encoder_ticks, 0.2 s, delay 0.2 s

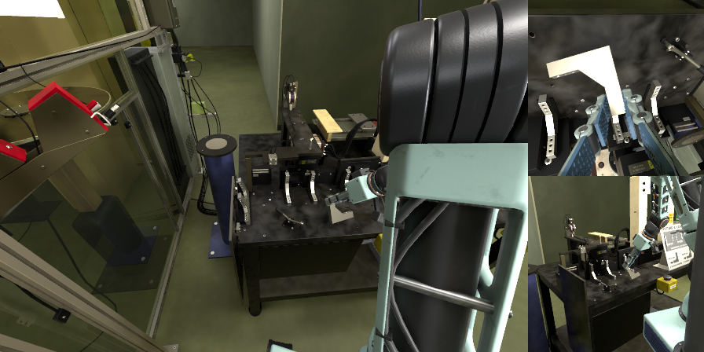R joints -34 22 -51 123 -109 -48 79, 517 45 106, 39 40 -83, -60 80 10, 20. Torso joints 264. Base. Camera 2 156 610, 74 19 -65, 25 -97 0
1658,2297,1469,3453,812,1503,2949,20,264,0,0,2048

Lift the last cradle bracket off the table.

1766,2276,1531,3582,1053,1404,2590,1,264,0,0,2048
